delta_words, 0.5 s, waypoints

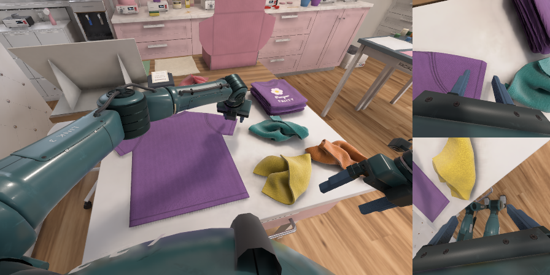R 322 394 189, -42 91 5, 88 42 -23, 110. L 109 455 551, 15 89 44, 95 -1 -31, 50. Base. Head 11 46. Camera 1294, 0 72 70, 100 0 0

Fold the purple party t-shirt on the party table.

R left 155 up 48 away 48 tipaway 2 ccw 19 tipright 22 L right 0 B500500500
